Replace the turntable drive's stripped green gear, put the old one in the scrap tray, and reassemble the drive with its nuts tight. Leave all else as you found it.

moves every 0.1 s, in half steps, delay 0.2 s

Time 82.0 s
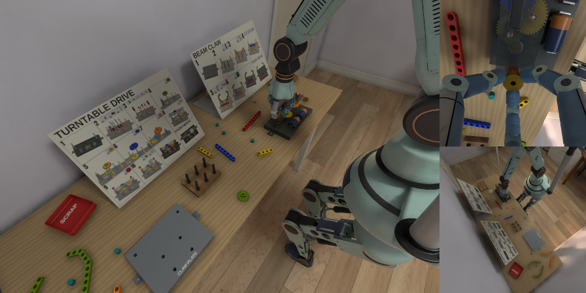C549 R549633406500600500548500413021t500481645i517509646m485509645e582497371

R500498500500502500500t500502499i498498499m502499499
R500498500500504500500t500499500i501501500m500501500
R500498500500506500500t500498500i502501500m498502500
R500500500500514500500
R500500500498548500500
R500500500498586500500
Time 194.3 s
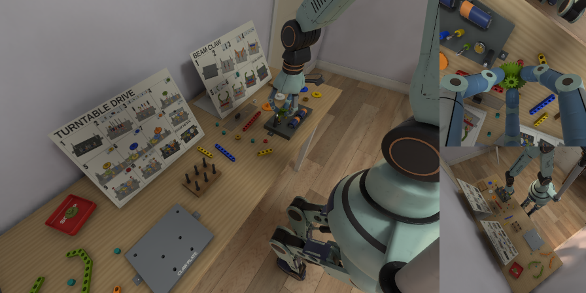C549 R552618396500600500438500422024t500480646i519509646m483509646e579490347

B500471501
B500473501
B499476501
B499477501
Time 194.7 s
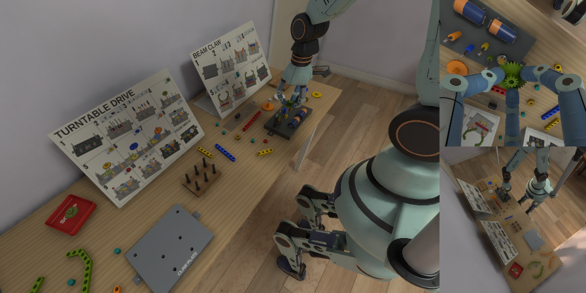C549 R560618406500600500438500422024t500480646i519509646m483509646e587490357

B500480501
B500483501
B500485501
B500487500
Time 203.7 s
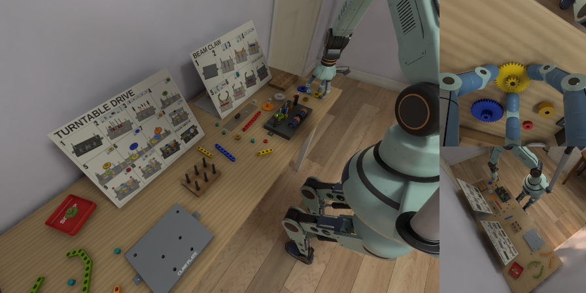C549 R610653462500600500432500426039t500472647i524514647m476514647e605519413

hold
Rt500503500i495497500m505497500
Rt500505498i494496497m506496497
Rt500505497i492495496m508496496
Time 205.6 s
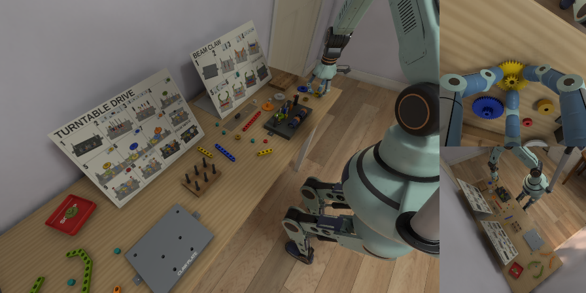C549 R610649462500600500433500426029t500478646i520511647m480511647e605517412

R498418499498514500500
R486402487500520500500
R466404471500524500500
R441428453498524500500
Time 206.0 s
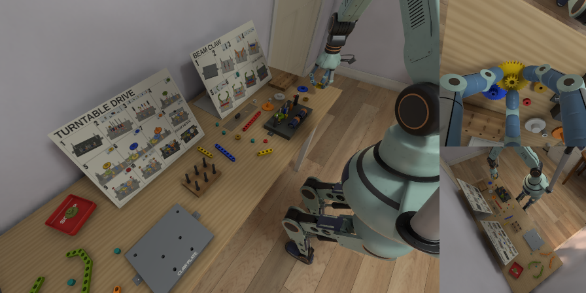C549 R608632460500600501424500434029t500478646i520511647m480511647e604507402

R420462435498524500500
R412486427498524500500
R409496424498524500500
R409500424498524500500
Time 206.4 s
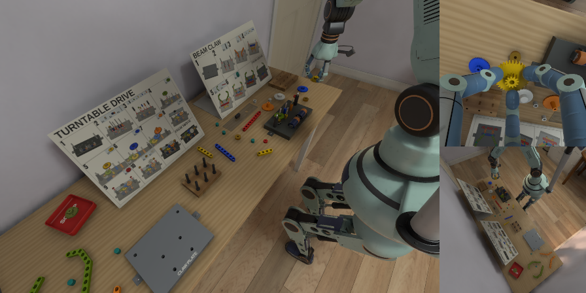C549 R593624448500600500415500448029t500478646i520511647m480511647e599498388

R409502424498524500500
R414502428498522500500
R423500437499518502500
R436500448499516502500
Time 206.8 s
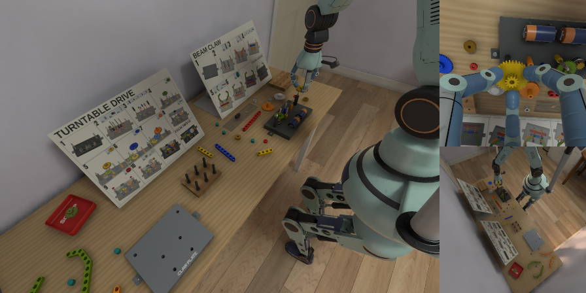C549 R574624432501600500407501464029t500478646i520511647m480511647e593495379

R448500457499514502500
R463502468498510500500
R474502480498506500500
R485500489
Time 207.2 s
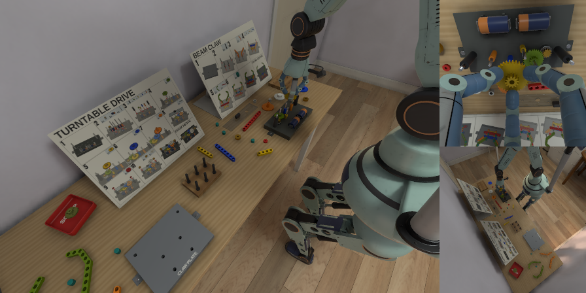C549 R562624421501600500403501474029t500478646i520511647m480511647e590494375

R495500495
R498500499500500502500
hold
hold
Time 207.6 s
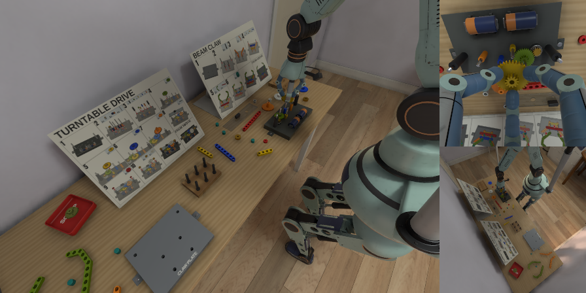C549 R561624420500600500403500475029t500478646i520511647m480511647e590494374

R503510497
R507520494
R508528492
R510534489
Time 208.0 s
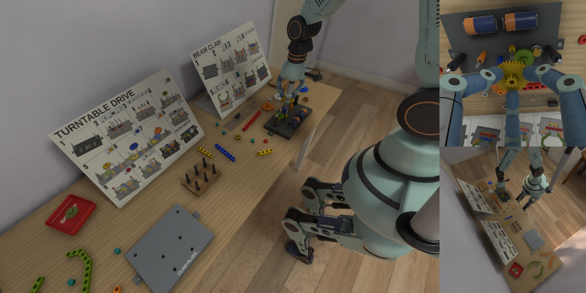C549 R561626420500600500403500475029t500478646i520511647m480511647e590495375

R506528492
R501518498
R500510500
R500506500
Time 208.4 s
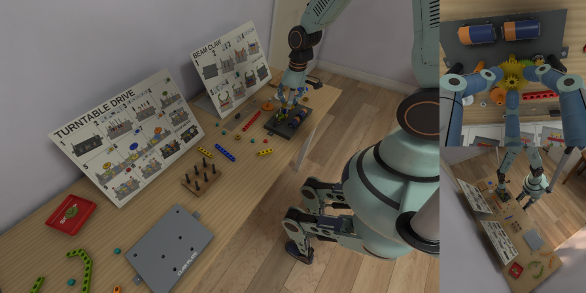C549 R563632418500600500403500475029t500478646i520511647m480511647e588496378

R500506500
R500506500
R500506500
hold
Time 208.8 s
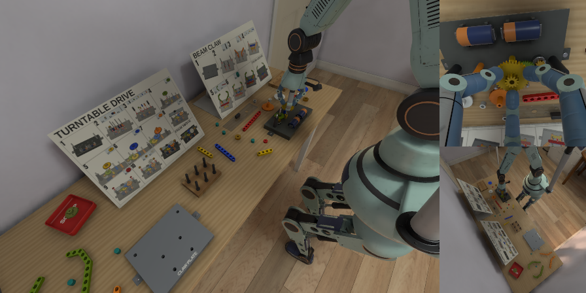C549 R562633418500600500403500475029t500478646i520511647m480511647e587497379

R500502500
hold
hold
hold
R500510500
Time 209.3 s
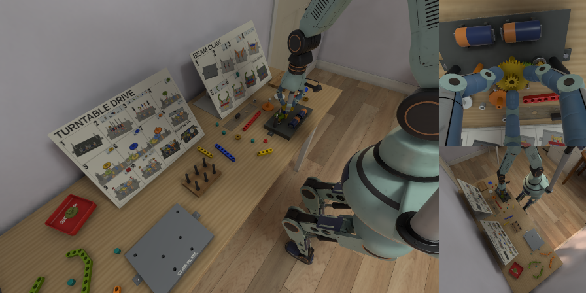C549 R562634418500600500403500475029t500478646i520511647m480511647e587497379

R500522500
R500530500
R502534500
R502528500
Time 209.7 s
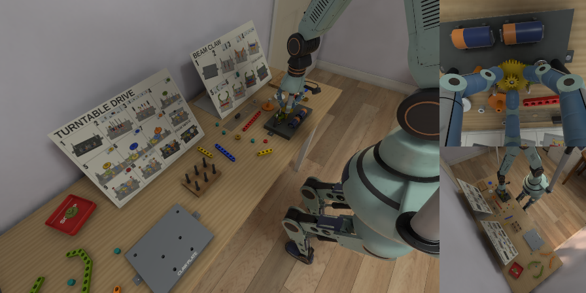C549 R563639418500600500403500475029t500478646i520511647m480511647e585500382

R500518500
hold
hold
hold
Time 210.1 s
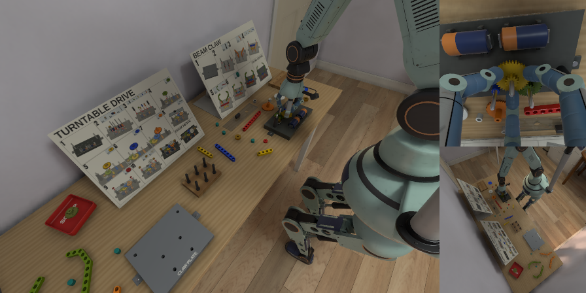C549 R563642418500600500403500474029t500478646i520511647m480511647e583502385

R500500500500502500500i483490491
R500500500500504500500t500508496i488493494m512493494
Rt500499499i498499498m502499498
R500500500500498500500t500493500i504503499m495503499
R500500500500498500500t500493501i506504500m494504500
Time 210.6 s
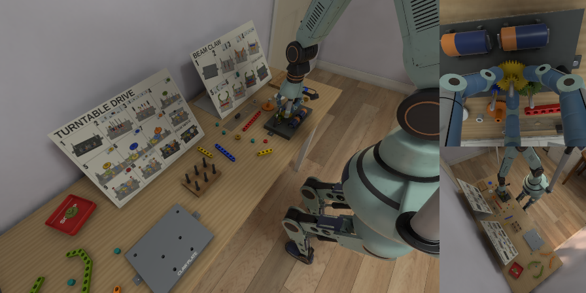C549 R563642418500600500403500476029t500478646i520511647m480511647e583502385

R500500500500502500500t500494501i506504501m494504501
R500494500i503502501m497502501
R500486500500498500500
R500472500
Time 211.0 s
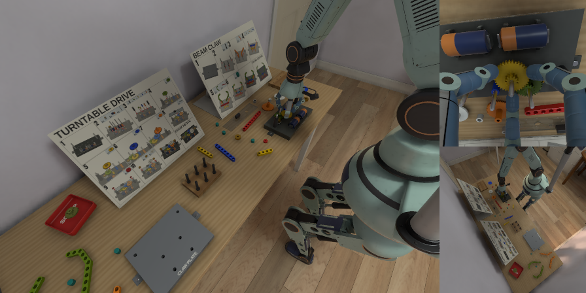C549 R563642418500600500403500476042t500471647i525514646m475514647e583502384

R500460500
R500450500
R503448505500498498500
R520454532500490498500
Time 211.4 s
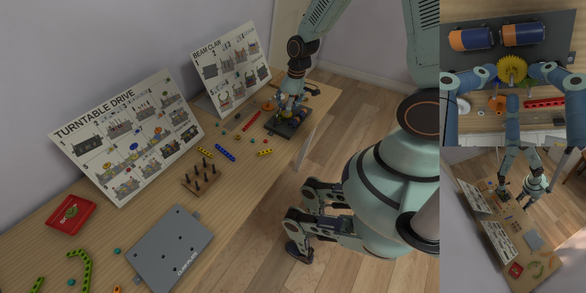C549 R563635418500600500403500475043t500471647i525515647m474514647e587497379

R539464565500484500500
R554480588500480500500
R561494598500478500500
R564500602500478500500
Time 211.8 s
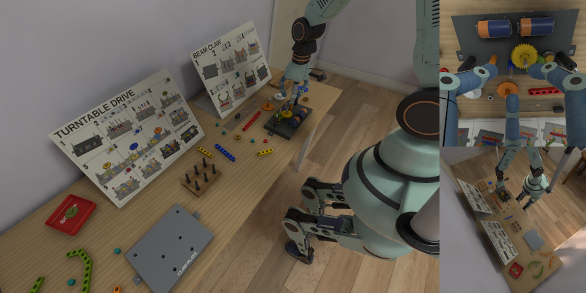C549 R568626428500600500406500467043t500471647i525515647m474515647e592496380

R565500604502478500500
R564500602501478498500
R564504602501478498500
R564514602502478500500
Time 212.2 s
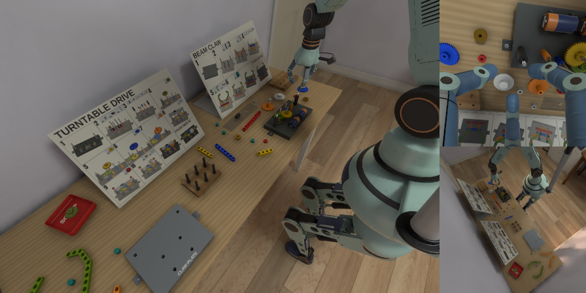C549 R584625453500600499414499450043t500471647i525515647m474515647e595502392

R560526594502478500500
R546548571502480500500
R527566545502484500500
R512568522502488500500
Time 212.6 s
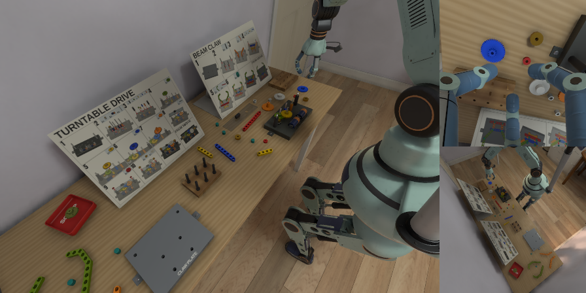C549 R596631472500600499423499436043t500471647i525515647m474515647e600512407

R504558507502490500500
R500540500504492499500
R500526498
R500512498500498500500
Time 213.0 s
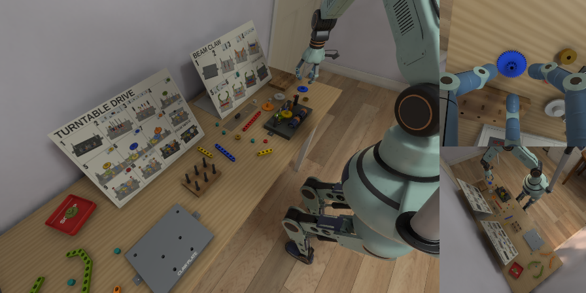C549 R598643475500600500428500430043t500471647i525515647m474515647e600520413

hold
hold
R500500500
hold
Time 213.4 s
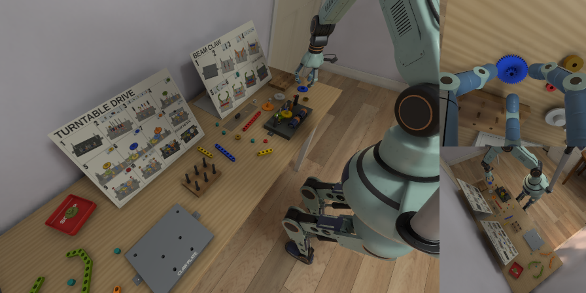C549 R598645475500600500429500430043t500471647i525515647m474515647e600520414

R497502503
R493506504
R493512504
R495520503
R499528502
R500530500
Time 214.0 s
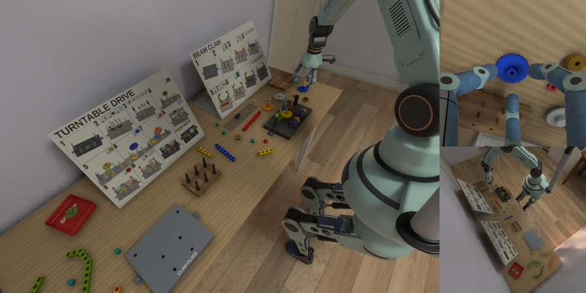C549 R597647475500600500429500430043t500471647i525515647m474515647e599523415

R500524500
R500514500
R500508500
hold
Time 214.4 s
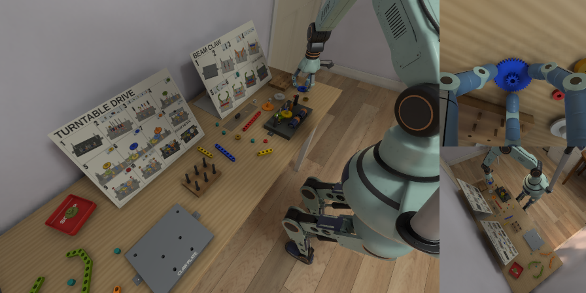C549 R597652476500600500429500430043t500471647i525515647m474515647e599526418

hold
Rt500505500m505497500
hold
Rt500501500i499499500m501500500
Rt500504498i492495497m506496497
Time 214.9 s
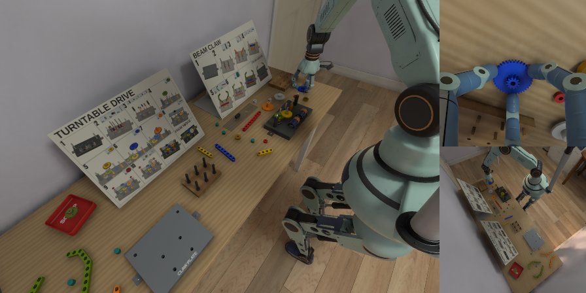C549 R597653476500600500429500430041t500472647i526515647m476514647e599526418

Rt500505498i491495497m507496497
R500500500t500506498i491495497m508495497
Rt500505499
R500500500t500505499i491496497m509496497
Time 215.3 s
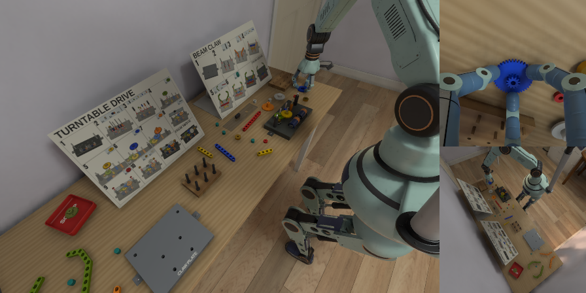C549 R597653476500600500429500430034t500476646i523513646m478512646e599526418

Rt500505498i490495496m510495496
R500500500t500506498i489494496m511495496
Rt500507497i488494495m512494495
Rt500508497i487493495m513493495
Rt500509496i486493494m514493494
R500498500
R500494500
R500486500
R500474500
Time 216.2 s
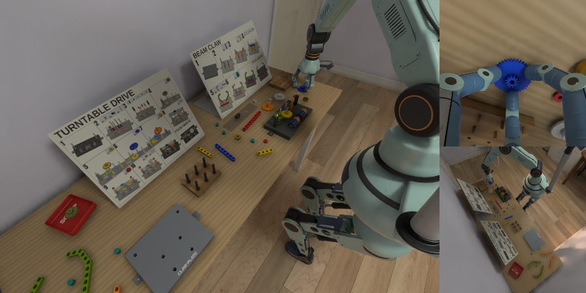C549 R597652476500600500429500430034t500476646i522512646m478512646e599525417

R500458500502498500500
R500432500500492500500
R497410495500484500500
R482404478500480500500t500510496i485492493m515492493
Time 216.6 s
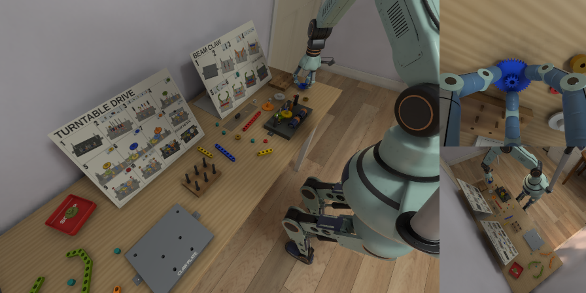C549 R597645475500600500430500429034t500476646i522512646m478512646e600519413

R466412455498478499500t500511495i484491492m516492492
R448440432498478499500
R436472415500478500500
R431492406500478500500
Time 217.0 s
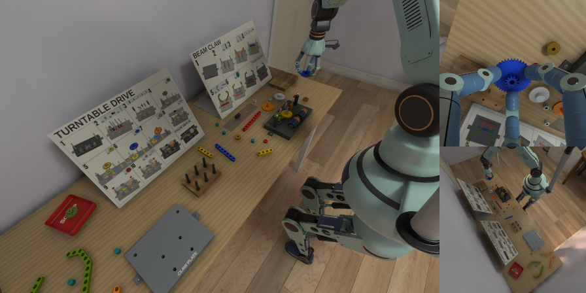C549 R590625467500600500443501418034t500476646i522512646m478512646e598507400

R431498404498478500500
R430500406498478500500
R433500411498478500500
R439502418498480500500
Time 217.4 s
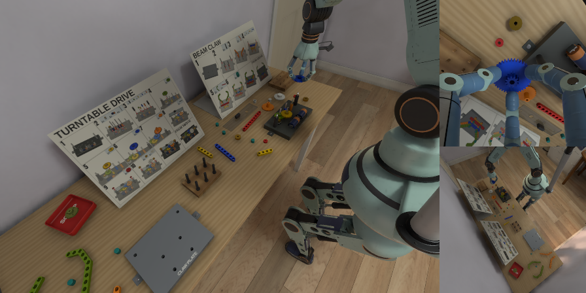C549 R575624446500600501457501410031t500477645i521512646m480511646e593499387

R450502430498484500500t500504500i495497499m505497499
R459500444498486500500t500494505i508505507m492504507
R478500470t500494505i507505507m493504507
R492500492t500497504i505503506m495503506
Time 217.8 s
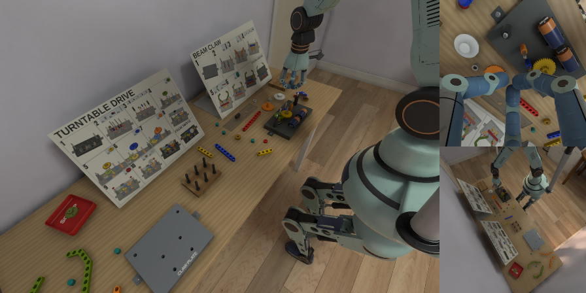C549 R564624430501600501470501405006t500486643i509504641m492505641e590496379

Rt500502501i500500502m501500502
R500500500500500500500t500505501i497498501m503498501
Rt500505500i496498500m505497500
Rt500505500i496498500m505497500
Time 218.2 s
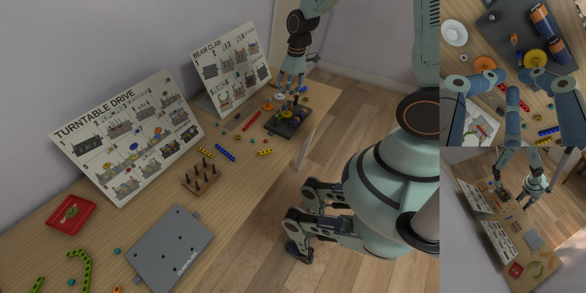C549 R563624429500600500471500404015t500483646i514508647m487507647e590496378

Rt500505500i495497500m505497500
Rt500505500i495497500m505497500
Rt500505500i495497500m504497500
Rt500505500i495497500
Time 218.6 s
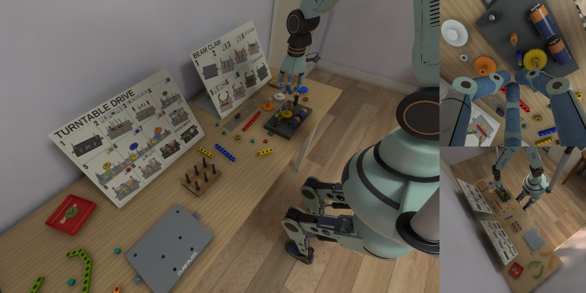C549 R563624429501600501471501404003t500490647i509505647m493504647e590496378

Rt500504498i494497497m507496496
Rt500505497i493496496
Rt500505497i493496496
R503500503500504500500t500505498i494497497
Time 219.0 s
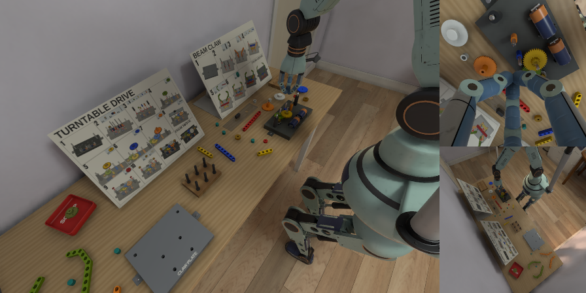C549 R563624429501600500471501404000t500492647i507503648m494503648e590496378

R509500512500516500500t500495500i503502499m497502499
R518502522500530500500t500478501i519511500m481511500
R530502538500548500500t500472499i527516499m472516499
R539500548500562500500t500474500i525515500m475515500
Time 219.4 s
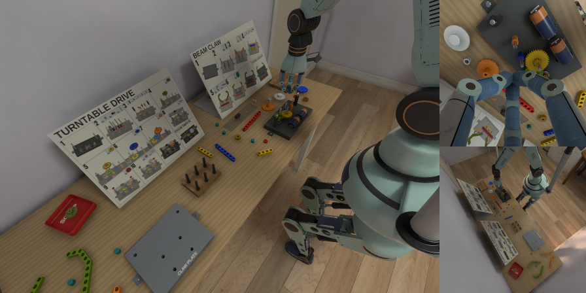C549 R565624433501600500455501411020t500480648i515508647m486508647e590496380

R542502552500568500500t500485499
R542502554500568500500
R542502552500568500500
R544502553502570500500
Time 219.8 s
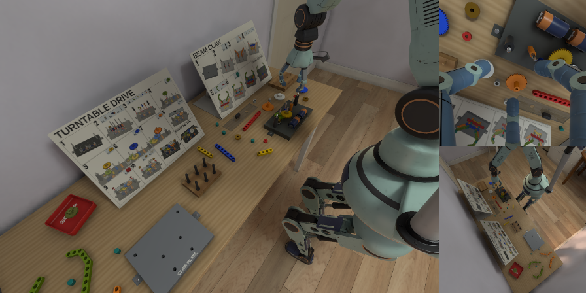C549 R573624443500600500421500438063t500460647i535520647m466520647e592499386

R542502554502568500500
R540500552500568500500
R542500554500570500500
R542500554502568500500
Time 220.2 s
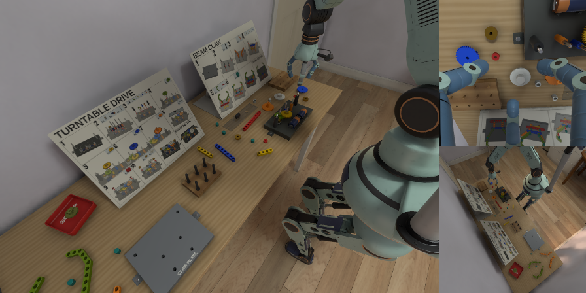C549 R582624454500600500401500487065t500459647i535520647m465520647e595502393

R540502554502568500500
R537508551500568500500
R531526542500568500500
R522544532500566500500
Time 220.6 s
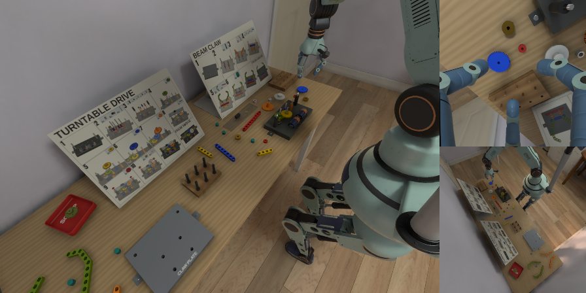C549 R592626467500600500410500544065t500459647i535521647m465520647e598507400

R513552519502560500500
R507550511502554500500
R503538503500540500500
R500524500500524500500
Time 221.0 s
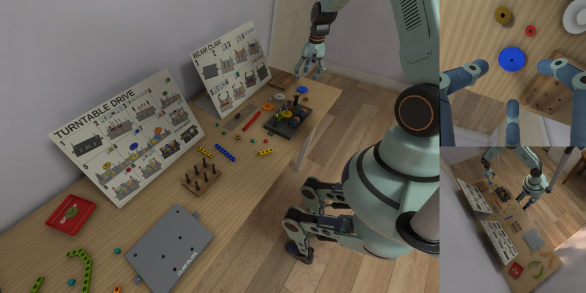C549 R595635471500600500434500575065t500459647i535521647m465520647e599513408

hold
R500502500502502500500
hold
hold
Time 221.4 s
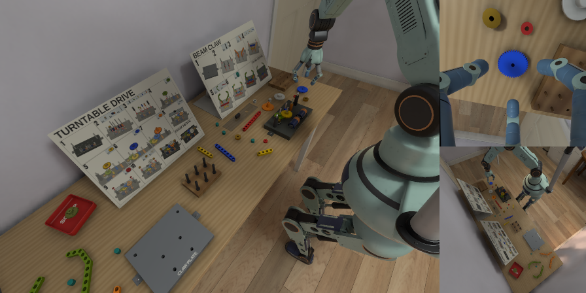C549 R595639471500600500443500582065t500459647i535521647m465520647e599515409

Rt500508500i504502499m496502499
Rt500505502i504502500m496502500
Rt500509500
Rt500515495m498501500
Rt500515495
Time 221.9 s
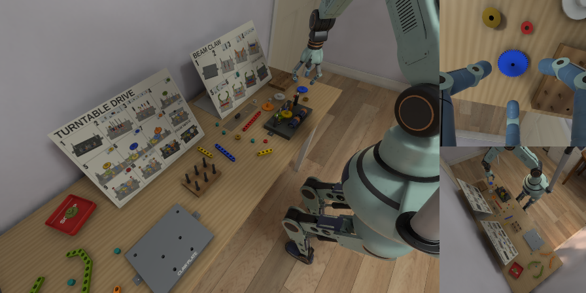C549 R595638471500600500443500582066t500465648i538522647m462522647e599515409

Rt500515494
Rt500514493
Rt500513492
Rt500512493
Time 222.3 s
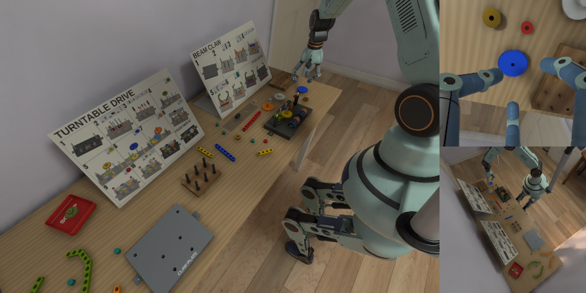C549 R595638471500600500443500582055t500483642i539522647m461523647e599515409

Rt500510495
Rt500508496
Rt500508496
Rt500504502
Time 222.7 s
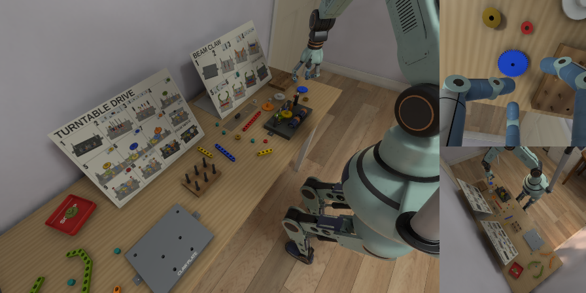C549 R595638471500600500443500582046t500498633i539522647m461523647e599515409

Rt500506499
Rt500506498
Rt500510489
Rt500509492
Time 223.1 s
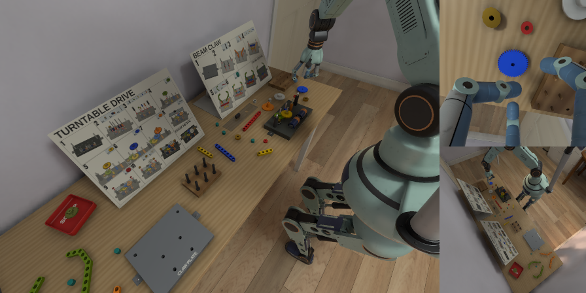C549 R595638471500600500443500582047t500505633i539522647m461523647e599515409

Rt500509493
Rt500508492
Rt500508492
Rt500508491
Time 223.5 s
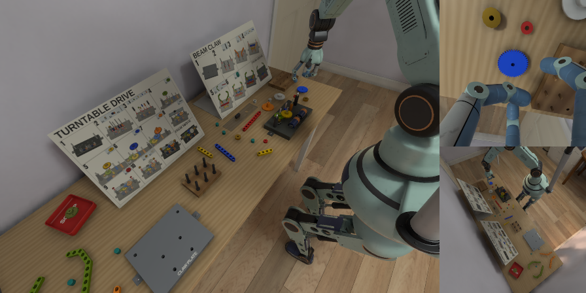C549 R595638471500600500443500582055t500516623i539522647m461523647e599515409

Rt500507492
Rt500503495
hold
Rt500500499
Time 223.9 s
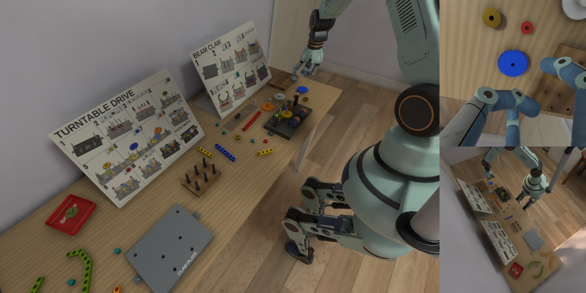C549 R595638471500600500443500582061t500526612i539522647m461523647e599515409

R500500500499504502500t500500499
R502496500498526515500
R502494501496550526500t500500499
R505494503493562531500t500500499
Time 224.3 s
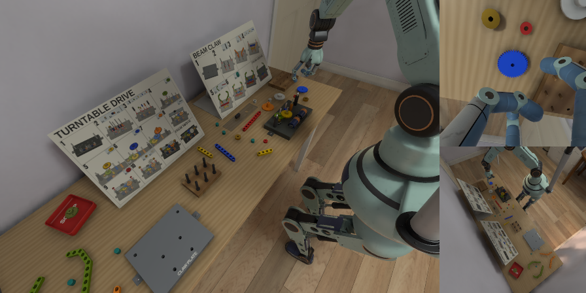C549 R594638471496600499450498586061t500526610i539522647m461523647e600515409

R504494501490564533500t500500499
R504494501486564534500t500501498
R502494501483562533500t500501498
R502494501477560532500t500501498
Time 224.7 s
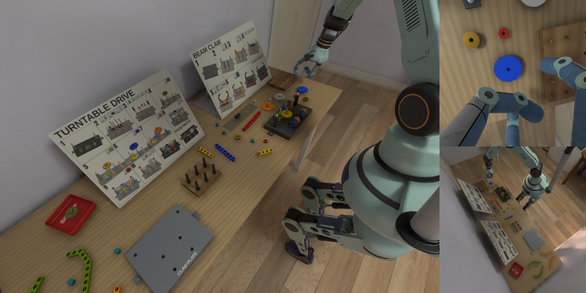C549 R595637471472596500496499600062t500526608i539522647m461523647e607515410

R504496501473558533500t500500498
R505496503471558534500t500500498
R502496501469554532500t500500498
R502494501465552533500t500501497
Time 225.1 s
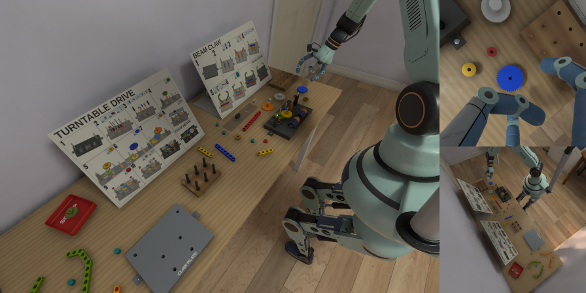C549 R595635471450587500537522590062t500527605i539522647m461523647e613517414

R502496501461550534500t500501497
R502496501457548533500t500501498
R504496499455546534500
R502496500453542534500
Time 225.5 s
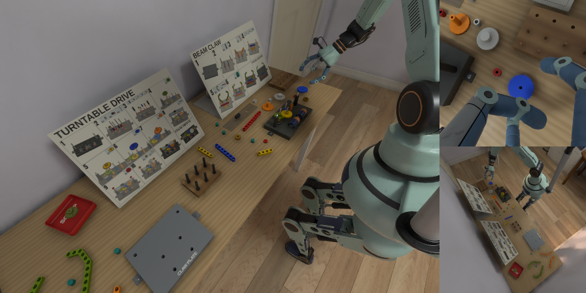C549 R594634472428569500558561554063t500528602i539522647m461523647e620523418

R502498501450538533500
R502498501448536533500
R502498501454530530500
R500510500471516517500t500500499
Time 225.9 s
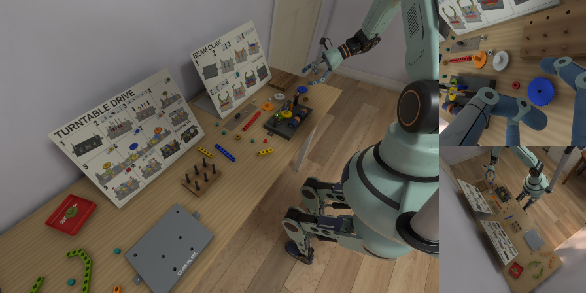C549 R594632472415552500552584515063t500528602i539522647m461523647e627531423

R500526500489506507500t500499500
R500544498t500500501
R500554500t500500501
R500556500
